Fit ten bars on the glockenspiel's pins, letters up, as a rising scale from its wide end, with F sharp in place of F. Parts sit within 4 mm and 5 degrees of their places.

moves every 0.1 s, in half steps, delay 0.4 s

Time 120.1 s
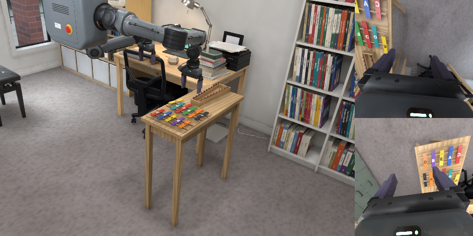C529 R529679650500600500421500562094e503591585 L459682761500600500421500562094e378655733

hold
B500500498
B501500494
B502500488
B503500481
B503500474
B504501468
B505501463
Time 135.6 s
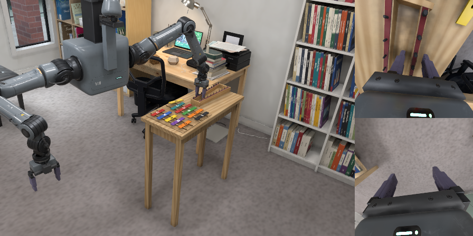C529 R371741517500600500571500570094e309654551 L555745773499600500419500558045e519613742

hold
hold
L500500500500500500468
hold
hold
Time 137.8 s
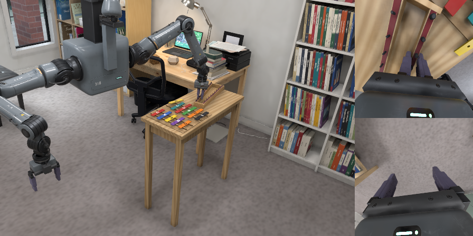C529 R371741517500600500571500570094e309654551 L554745765500600500403500523018e517611743

L498500499500496500522
hold
hold
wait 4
L502500501
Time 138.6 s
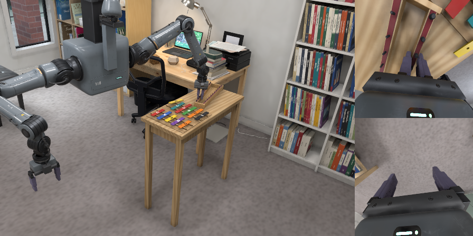C529 R371741517500600500571500570094e309654551 L554745765500600500402500522018e517610743

L502498501
L500486500
L500470500
L500452500
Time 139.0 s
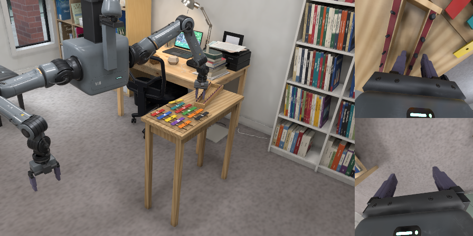C529 R371741517500600500571500570094e309654551 L554745765500600500402500520040e517610743

L499440497
L492442488497504503500
L481450474492508503500
L461470448485518504500
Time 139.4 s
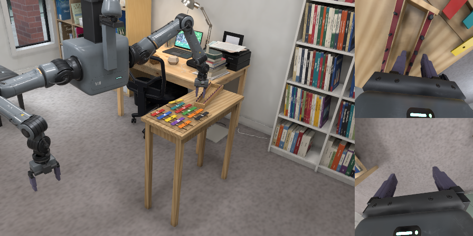C529 R371741517500600500571500570094e309654551 L554741765500600500402500520040e516608742

L440488426477526508500
L425496407471532511500
L418500397470536515500
L422506403472534514500
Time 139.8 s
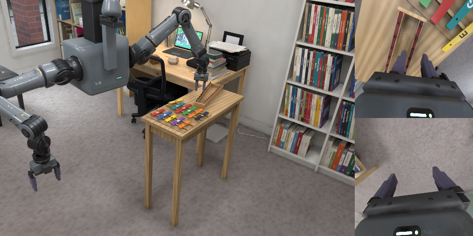C529 R371741517500600500571500570094e309654551 L551728760499600496403500525040e511598738

L431514413475530513500
L447526436482524512500
L464536458487516510500
L481534479493508506500
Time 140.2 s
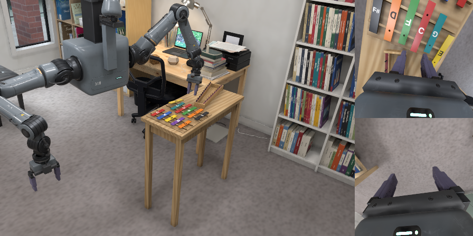C529 R370741517500600500571500570094e309654551 L535728740487596477412499548040e507593736

L492526492
L498514499
hold
hold
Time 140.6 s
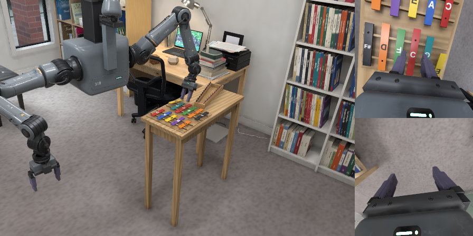C529 R371741517500600500571500570094e309654551 L525734727475591468421500561040e511597737

L500516500
L500534500
L500544500
L500544500
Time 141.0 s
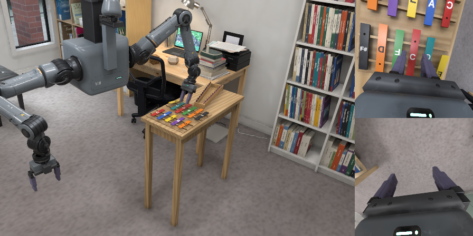C529 R371741517500600500571500570094e309654551 L524737727475591468421500562040e513600738

L500534500
L500520500500500500474
L500510500
hold
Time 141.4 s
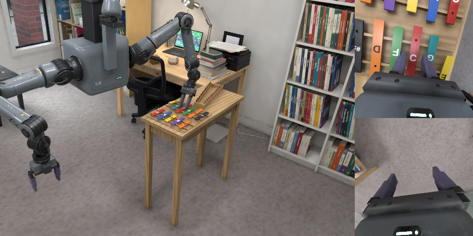C529 R371741517500600500571500570094e309654551 L524744727475591468421500562040e515605740

hold
hold
hold
L500496500
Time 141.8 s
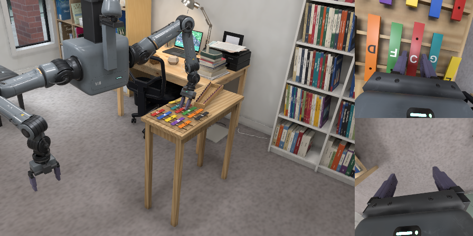C529 R371741517500600500571500570094e309654551 L524748726475591468421500562029e517610742

L500484500
L502470501
L503452503
L506438507500496500500
L520436524498484499500
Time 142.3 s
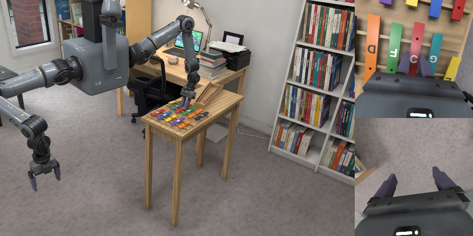C529 R371741517500600500571500570094e309654551 L524748726475591468421500562024e517610742

L533446545498472499500
L549468569499460497500
L563486586499450497500
L571496594497444497500
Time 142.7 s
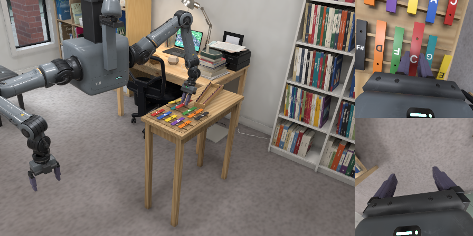C529 R371741517500600500571500570094e309654551 L525738727476591468420500561024e513601739

L572500596498444495500
L572502601501442494500
L572502601502442494500
L574502602502442494500
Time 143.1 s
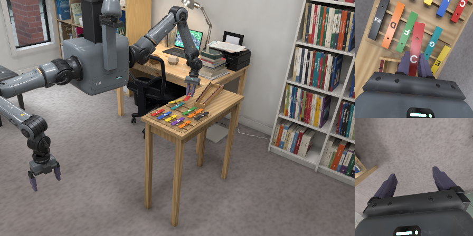C529 R371741517500600500571500571094e309654551 L535730742487591461406502535024e506599746

L576500602502442494500
L575500604502440494500
L572500605502440494500
L572500605504442495500
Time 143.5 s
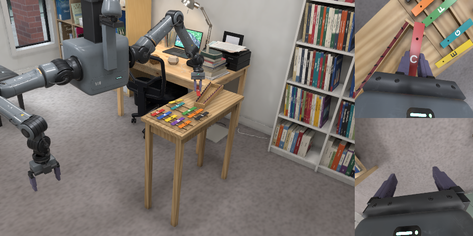C529 R371741517500600500571500570094e309654551 L551730764508591460400505491024e500607759

L572500605504442495500
L570500604504442495500
L566502598506446496500
L554506582506454496500
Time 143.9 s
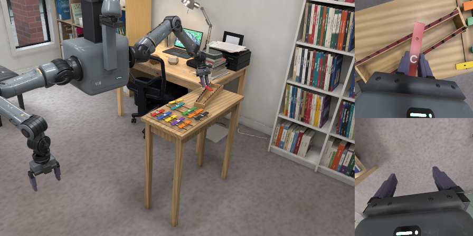C529 R371741517500600500571500570094e309654551 L567730787527591469414508449024e498618767

L542512564505464498500
L526520542503478499500
L513524521503490499500
L505520509503496499500
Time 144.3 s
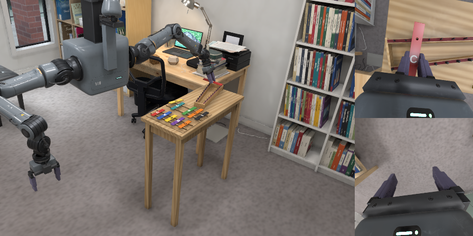C529 R370741517500600500571500570094e309654551 L581730809539591485443511418024e500632770

L501512503
hold
hold
hold
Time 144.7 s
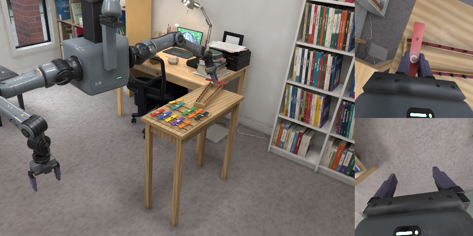C529 R371741517500600500571500570094e309654551 L587734819542591494459513410024e504643769

L500502500
L500506500
L499510502501498498500
L499510502
L500510500
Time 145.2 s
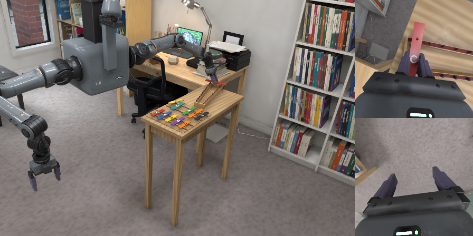C529 R371741517500600500571500570094e309654551 L587736819542591495460514410024e504644769

L500510500
L500510500
L500508500
L500508500
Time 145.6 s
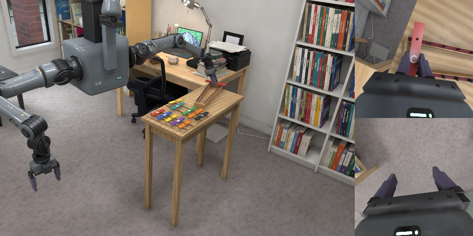C529 R370741517500600500571500570094e309654551 L587738820543590496461514409024e504645769

L500508500
L502506501
hold
hold
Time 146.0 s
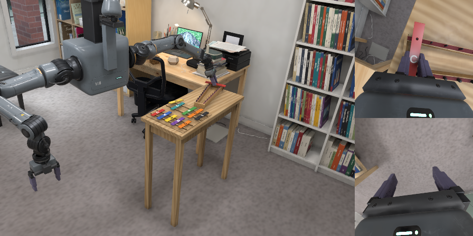C529 R370741517500600500571500570094e309654551 L587740819543590496460514409024e505647769

hold
hold
L500502500499500502510
L500502500499500502504
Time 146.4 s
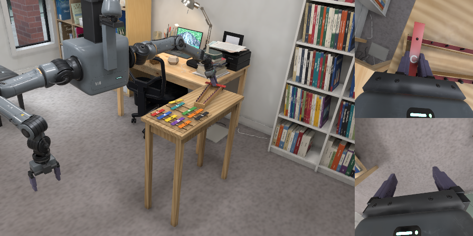C529 R371741517500600500571500570094e309654551 L588741820543590495460514409024e505648769

L498498499
L498486499
L499472502
L498460499500498500500
L495456487500494500512
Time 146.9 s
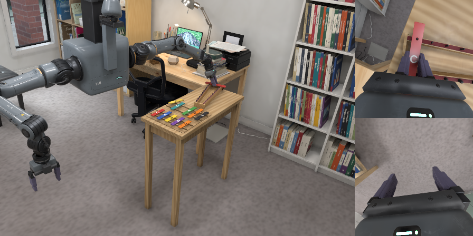C529 R371741517500600500571500570094e309654551 L588741820542590495460513409024e505649769

L486462466501488503500
L478474440499480506500e478410495
L467488414499470508500e472414494
L460496396497464507500
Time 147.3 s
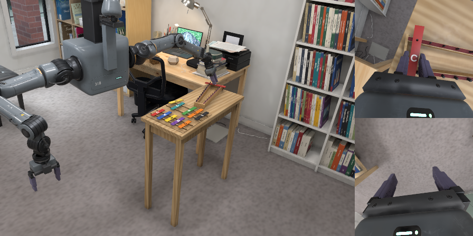C529 R371741517500600500571500571094e309654551 L587735819542591495461513409028e504643769

L454502389496462509500
L452502388496460509500
L452502388495460511500
L452502388493460510500
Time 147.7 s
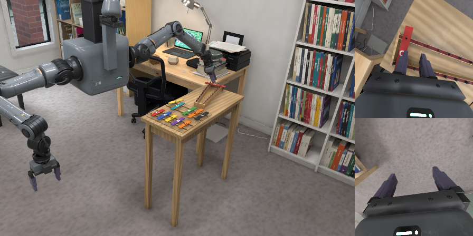C529 R371741518500600500571500570094e309654551 L582729807539592502475513404039e499624769

L452504388494460508500
L454504389494460508500
L454502389492460508500
L453502386492458508500
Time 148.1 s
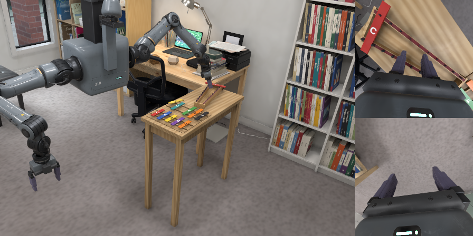C529 R370741517500600500571500570094e309654551 L572729782532594510504510401040e495612766

L453502386491458507500
L454504384491460507500
L453502386491460507500
L456504390491462505500e538554497
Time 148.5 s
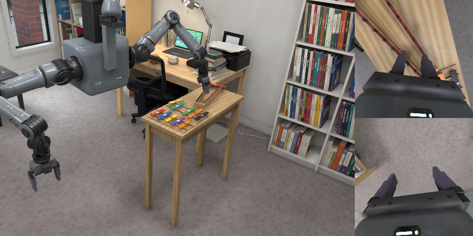C529 R370741517500600500571500570094e309654551 L562729758523596514533506406040e495610765

L461508398492464503500
L466514413492470503500
L474524439495478502500
L485530463497486501500
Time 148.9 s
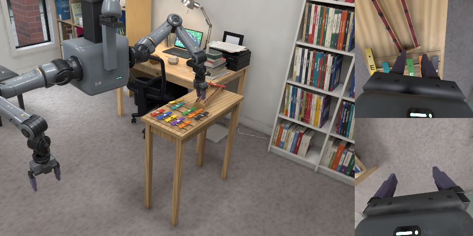C529 R370741517500600500571500570094e309654551 L552730732514598514561503420040e501616764

L493528482
L499518493499498502500
L500510500
hold
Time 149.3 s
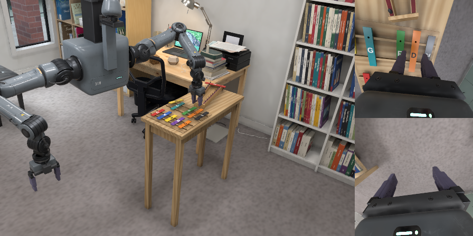C529 R370741517500600500571500570094e309653551 L545733713510599511577500436040e509629763

hold
L500516500
L499532502
L499542502
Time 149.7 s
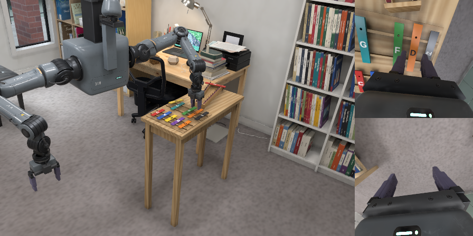C529 R371741517500600500571500571094e309653551 L544737711508599511579500438040e511633762

L502544501
L500534500
L500520500501500498474
L500508500
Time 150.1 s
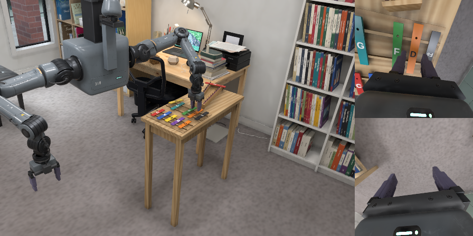C529 R371741517500600500571500570094e309653551 L544741711508599511579500438040e512635761

hold
hold
hold
hold
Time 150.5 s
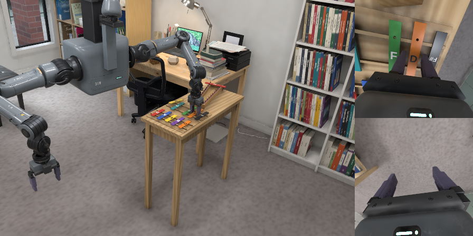C529 R371741517500600500571500570094e309653551 L544748711509599511579500438040e514639760

L500498500
L500486500
L500470500
L503452503
L504440511499504502500
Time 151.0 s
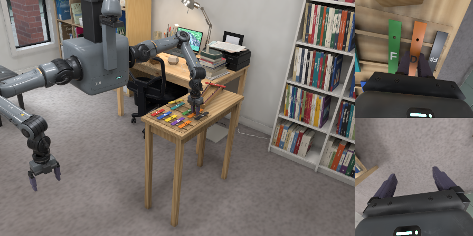C529 R371741517500600500571500570094e309653551 L544748711509599511579500438024e514640760

L511440529499512502500
L522448551500520500500
L532470577500528500500
L540488598501536503500
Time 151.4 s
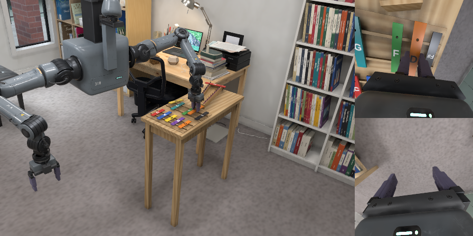C529 R370741517500600500571500570094e309653551 L544740712509599511578500438024e512635761

L545496607502540501500
L546498611500542500500
L546500611500542500500
L546500611503542499500
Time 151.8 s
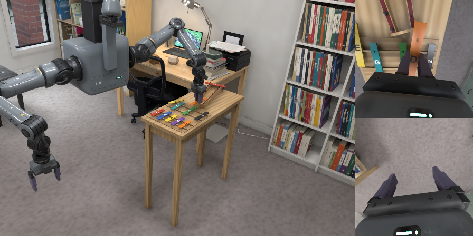C529 R371741517500600500571500570094e309653551 L549732725510599510566501425024e504621764

L546500611503542499500
L546500611503544499500
L544498610503544499500
L544498610503542499500
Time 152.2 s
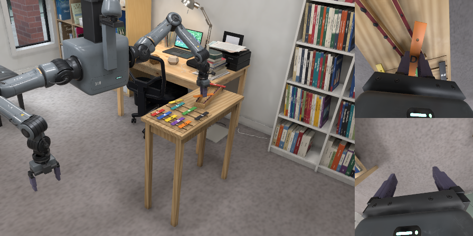C529 R371741517500600500571500570094e309653551 L559731750512599507539502408024e498613765

L546500611503542499500
L546500609503542499500
L544500606503540499500
L540502600503538499500
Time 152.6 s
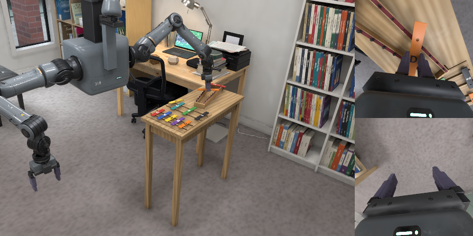C529 R371741517500600500571500570094e309653551 L569731775513599504507503400024e500613764

L534508582503532499500
L526514561501522498500
L516522538501514498500
L507524518
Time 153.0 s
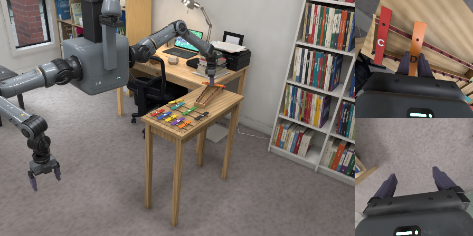C529 R371741517500600500571500570094e309653551 L579731799514599501475504403024e507623762

L504518506
L502510501
hold
L500500500500502500500
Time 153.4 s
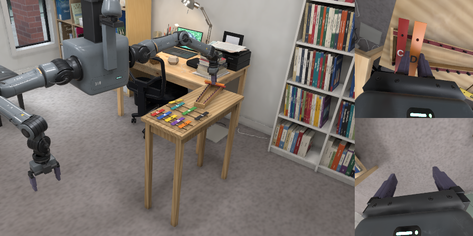C529 R371741517500600500571500570094e309653551 L583735811514599499460505408024e512638762

hold
L500500500500500500500
hold
hold
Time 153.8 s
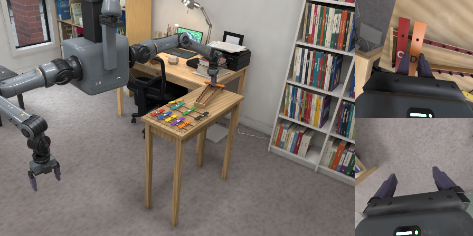C529 R371741517500600500571500570094e309653551 L584737811515599499461505408024e513641762

L500500500
L500502500
L500504500
L500506500
L500510500
L500510500
L500510500
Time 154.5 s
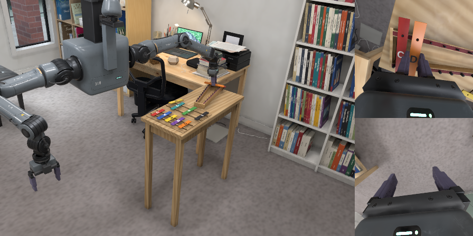C529 R371741517500600500571500570094e309653551 L584737811515599499460505408024e513641762

L500508500
L500508500
L500506500
L500506500
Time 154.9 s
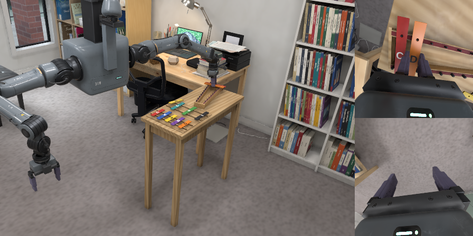C529 R370741517500600500571500570094e309653551 L583739811515599499460505408024e513643761

L500504500
L500502500
hold
hold
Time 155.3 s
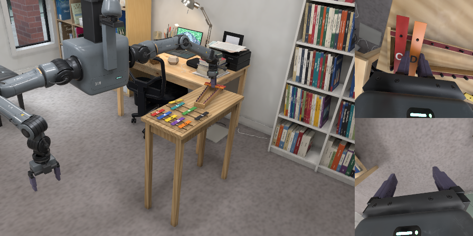C529 R371741517500600500571500570094e309653551 L583741811515599499460505408024e513644761

L500500500500500500510
L500500500500500500504
L500494500
L500484500
L498468499500498500500
L497454501
L486456492501492503512
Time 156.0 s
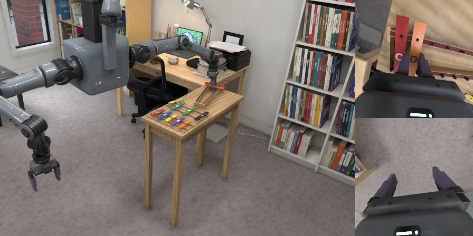C529 R371741517500600500571500570094e309653551 L584741811515599499460505408024e513645761

L465468474502482505500
L443480456501470507500e466420509
L421492440501458509500
L409498433499452513500
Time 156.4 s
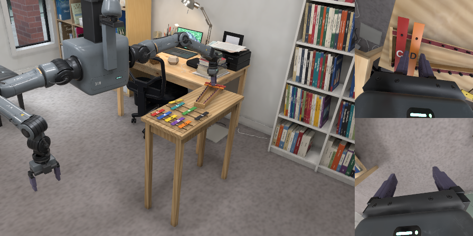C529 R371741517500600500571500570094e309653551 L583735811515599499461505408028e512639762

L403500428498450514500
L402502425496448514500
L402502425496448514500
L402500423494448513500
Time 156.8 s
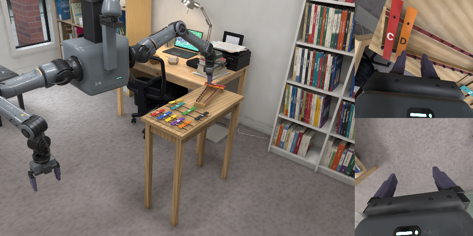C529 R371741517500600500571500570094e309654551 L572730802510599503482505402040e505622763

L405500422493448512500
L404500424493448512500
L402500423493448512500
L408504425492450509500
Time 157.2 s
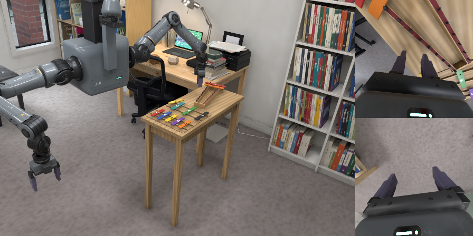C529 R371741517500600500571500570094e309654551 L550730785499600503520503402040e494610766

L419508430491456507500
L435516444491464507500e463508519
L456526461493474506500e481518518
L473530477497484503500
